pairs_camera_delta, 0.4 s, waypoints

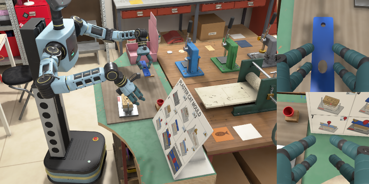R 4 35 1445, 57 58 58, 26 54 -80, 21, tips 19 -18 131, 19 18 131, -19 18 131, -19 -19 131. L 44 -167 1909, 12 99 0, -98 12 -14, 27, tips 19 22 131, 19 -21 131, -19 -26 132, -19 25 132. Base. Camera 1903, -2 -82 -57

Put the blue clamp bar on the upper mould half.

R: position x=+0 y=+0 z=+0 rotation rx=-0.1 ry=+0.1 rz=-0.1 grip=+1 thumb thumb_x=+0 thumb_y=+0 thumb_z=+0 index index_x=+0 index_y=+1 index_z=+0 middle middle_x=+0 middle_y=+0 middle_z=+0 ring ring_x=+0 ring_y=-1 ring_z=+0 | L: position x=-46 y=+35 z=-127 rotation rx=-0.2 ry=-0.6 rz=-0.2 grip=+1 thumb thumb_x=+0 thumb_y=+0 thumb_z=-1 index index_x=+0 index_y=+0 index_z=+0 middle middle_x=+0 middle_y=+19 middle_z=-6 ring ring_x=+0 ring_y=-17 ring_z=-5 | base forward=+0 left=+0 turn_left=+0.0
